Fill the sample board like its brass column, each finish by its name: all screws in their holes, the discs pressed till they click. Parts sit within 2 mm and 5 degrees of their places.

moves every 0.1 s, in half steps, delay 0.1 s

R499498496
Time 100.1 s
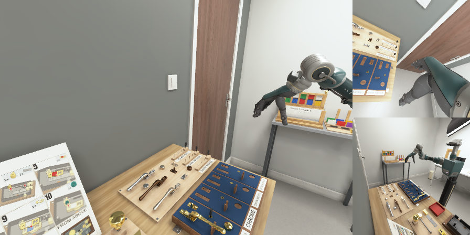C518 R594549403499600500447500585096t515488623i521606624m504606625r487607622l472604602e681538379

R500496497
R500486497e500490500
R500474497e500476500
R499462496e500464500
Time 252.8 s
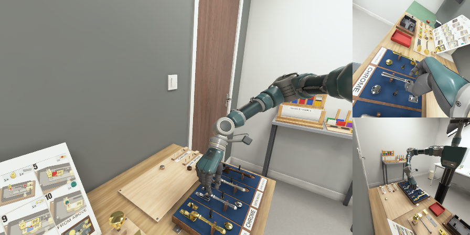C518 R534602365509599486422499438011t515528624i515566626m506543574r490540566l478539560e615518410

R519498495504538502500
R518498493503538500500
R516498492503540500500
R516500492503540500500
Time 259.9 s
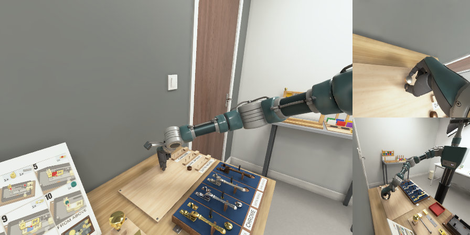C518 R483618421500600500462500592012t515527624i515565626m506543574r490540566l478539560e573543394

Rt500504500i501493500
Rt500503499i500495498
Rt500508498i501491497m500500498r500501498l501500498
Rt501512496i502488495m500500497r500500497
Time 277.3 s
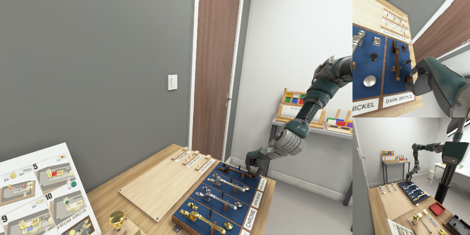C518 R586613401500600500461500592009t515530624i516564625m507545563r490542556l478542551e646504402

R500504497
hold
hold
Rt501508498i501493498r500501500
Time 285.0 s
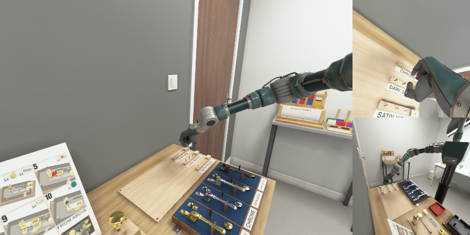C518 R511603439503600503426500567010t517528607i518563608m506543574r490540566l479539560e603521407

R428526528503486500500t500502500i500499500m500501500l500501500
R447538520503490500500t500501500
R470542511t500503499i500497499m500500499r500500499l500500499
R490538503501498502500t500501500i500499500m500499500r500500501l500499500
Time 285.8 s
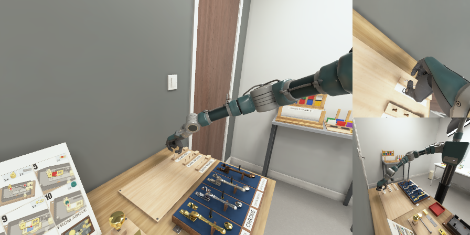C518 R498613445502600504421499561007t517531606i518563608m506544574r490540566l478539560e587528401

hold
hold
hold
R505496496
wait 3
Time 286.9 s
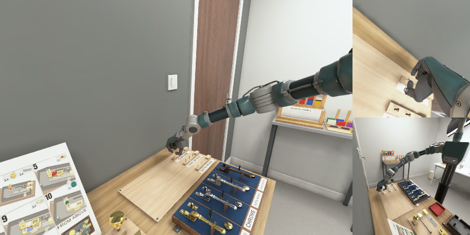C518 R498616444503600504421499561007t517531606i518563608m506544574r490540566l478539560e586530400

R501508494
R502502496500500497500
hold
R502496496500500500500t500503500i500497500
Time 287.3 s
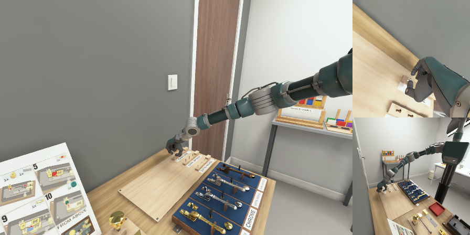C518 R498617444504600504421500561007t517531606i518563608m506544574r490540566l478539560e585531400

Rt500505500i500495500
hold
Ri501495500
Ri501495500
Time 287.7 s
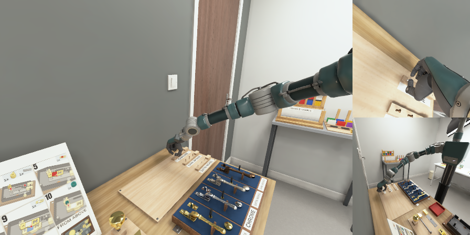C518 R498617444503600504421500561000t517536606i518558608m506543574r490540566l478539560e585531400

Rt500501500i501495500
Rt500502500i500495500
R502498496t500503500
Rt500503500
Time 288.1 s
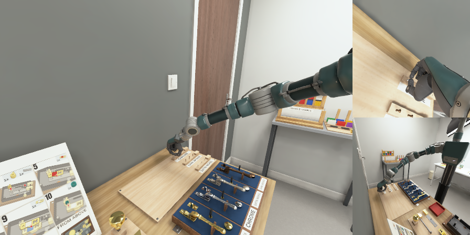C518 R498617444503600504421500561000t517537607i519553608m506543574r490540566l478539560e585531400

R502492496t500501499i500498499m500500499r500500499l501500499
R502488496i501497498m500500497r500500497l501500498
R500488497l501500497
Rm500500497r500500497
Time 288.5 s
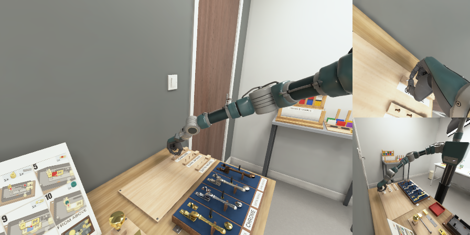C518 R498616444503600504421500561000t517537607i519552608m506544572r490540564l479539558e586530400

R502496496t501503499m500500497r500500497l500501498
hold
R502496496
R502484496
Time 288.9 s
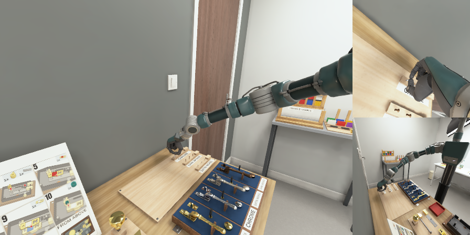C518 R498615444503600504421500561000t517537607i519552608m506544569r490540561l479540556e586530400

R503468495
R507452486500502500500
R513444471500506500500e532470520
R525450446500512500500e545472520
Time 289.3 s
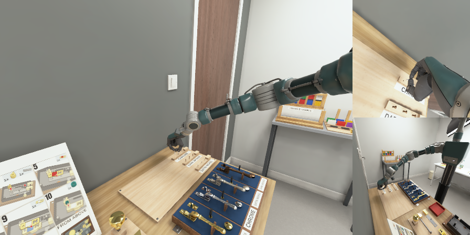C518 R499607442503600504422500563000t518537607i520552608m506544569r490540561l479540556e591525404

R539462424500518500500e552482517
R547478410500522500500
R551492404500522500500
R551500401499524498500
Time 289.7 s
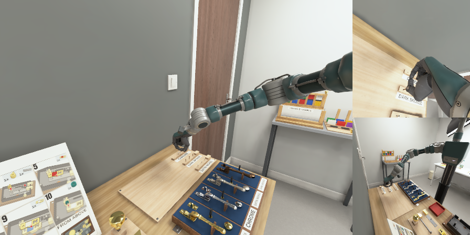C518 R508601425503600504432499573000t518537607i520552608m506544569r490540561l479540556e602523406

R550502403499524498500
R548502401499524498500e513510497
R551502401499524498500
R551500401499524498500
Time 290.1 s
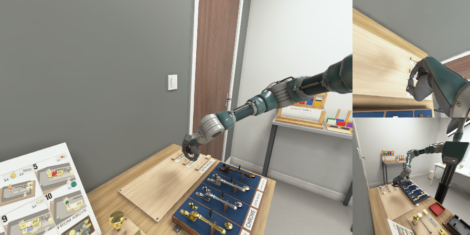C518 R519602405504600503446499584000t518537607i520552608m506544569r490540561l479540556e606526406

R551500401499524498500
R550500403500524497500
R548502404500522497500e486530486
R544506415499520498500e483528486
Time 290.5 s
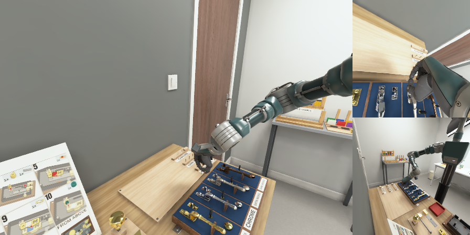C518 R529602385504600503461499592000t518537607i520552608m506544569r490540561l479540556e605532403

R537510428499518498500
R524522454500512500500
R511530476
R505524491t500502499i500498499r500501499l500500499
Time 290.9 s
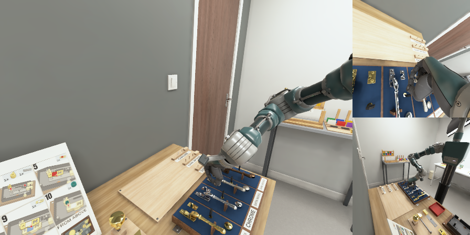C518 R534606375504600502469499595000t518538606i520551607m506543569r490540561l479540556e603538400

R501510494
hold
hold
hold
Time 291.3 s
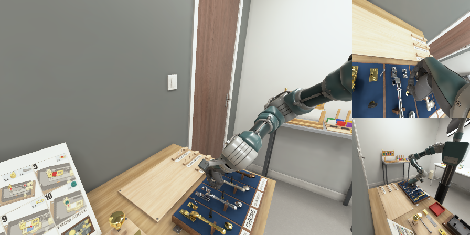C518 R534607374504600502469500595000t518539606i519551607m506543569r490541561l478540555e603538400

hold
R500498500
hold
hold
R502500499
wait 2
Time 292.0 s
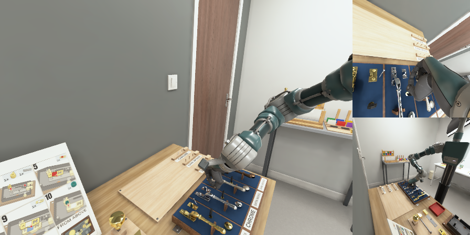C518 R534607375504600502469500595000t518539606i519551607m506543569r490541561l478540555e603538400

R494498492500488500500t500501499i500499499
R484496487500474500500t500498500i499504500m500500502r500500502l500500502
R479496486500466500500t500494501i499510501r500501503l501499503
R477496485500464503500t500493501i499511501m500500502r500500504l501498503
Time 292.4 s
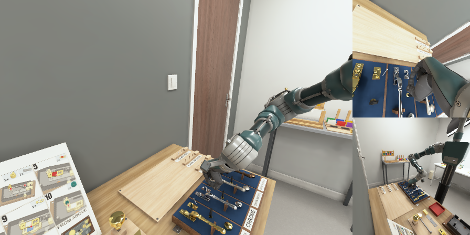C518 R532607373505600502455500589000t518537606i519555607m506543570r490541562l479540557e603537400

R477498485500462503500m500500502r500500502l500499503e503480510
R477498485500462503500m500500502r500500502
R477498485498462501500m500500503r500499502
R477498485498464501500
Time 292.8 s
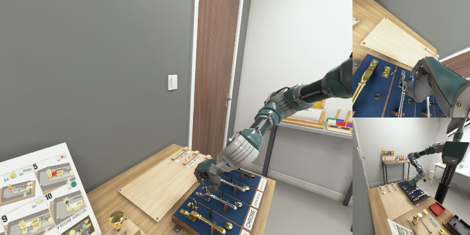C518 R526607371503600503432500574007t518531607i518562608m506543573r490541565l478539559e603534402

R479500486497464503500
R477500485497462503500
R479498486498462501500
R477498488498464501500
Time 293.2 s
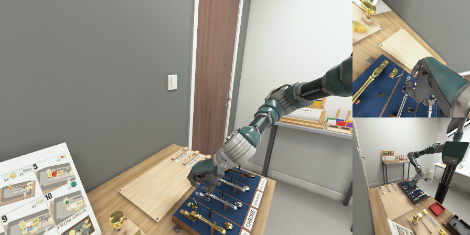C518 R521607368501600502415500553007t518531607i518563608m506543574r490540566l478539559e604531403

R477504488498464501500e495484507
R480512485498466501500e492486506
R487520490498478501500
R495526494
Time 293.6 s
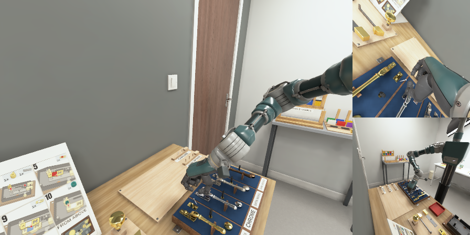C518 R517609366500600501405500532007t518531607i518563608m506543574r490540566l478539559e602529404

R500518497
hold
R500500497
hold
hold
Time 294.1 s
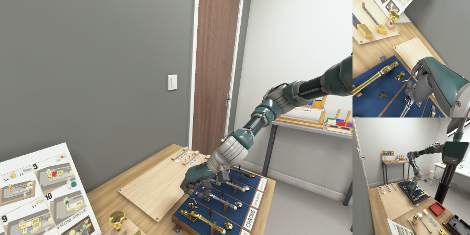C518 R517612366500600501405500532007t518531607i518563608m506543574r490540566l478539559e602530404

hold
R502514496
R502528496
R502532496
R500524497
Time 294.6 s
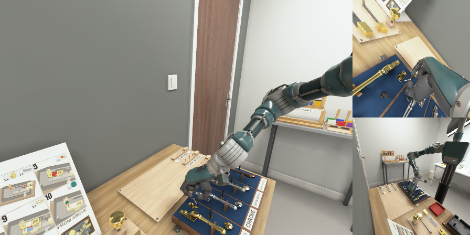C518 R517616366500600501405500532007t518531607i518563608m506543574r490540566l478539559e601533402

R500512497
R502504499
hold
Rt500503500i500497500
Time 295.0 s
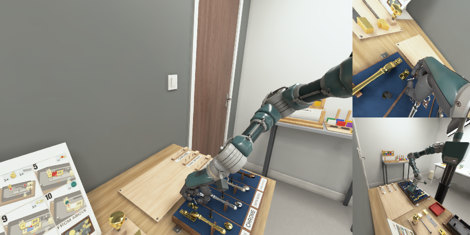C518 R517618366500600501405500532007t518531607i518562608m506543574r490540566l478539559e601534402

Rt500505499i500495500
hold
Rt500503500i500495500
Ri501495500
Rt500501500
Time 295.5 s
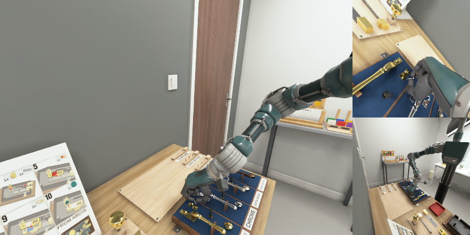C518 R517618366500600501405500532000t518536606i519557608m506543574r490540566l478539559e601534402

Rt500502500i501495500
Rt500503500
Rt500504500
Rt500499500i499500500
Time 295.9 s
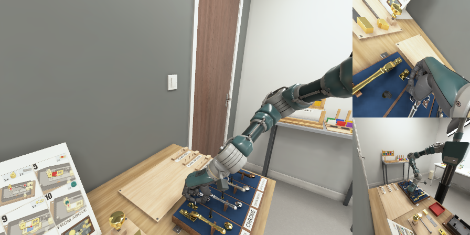C518 R517618366500600501405500532000t518538607i520552608m506543574r490540566l478539559e601534402

Rt500501498i500498498m500500499r500500499l501501499
Rt501503497i501496497m500500497r500500497l501501497
R500500497i501497498
Rm500500497r500500497l500500497
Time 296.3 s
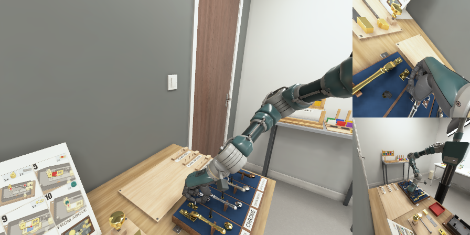C518 R517618366500600501405500532000t518538606i520552607m507543572r490540564l479540558e601534402

Rt500504498i500497499m500500497r500500497l500500498
Rm500500497r500500497l500500498
Rm500500497r500500497l500501498
R500498497
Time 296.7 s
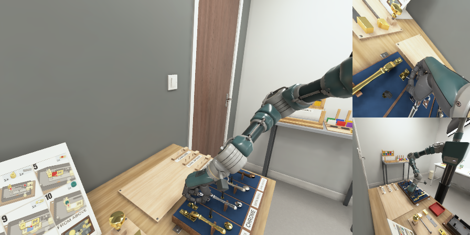C518 R517618366500600501405500532000t518538606i519551607m507543568r490540561l479540555e601534402

R500490497m500500497r500501498l500501498
R500480497
R502468499
R502462499m500501499r499501499
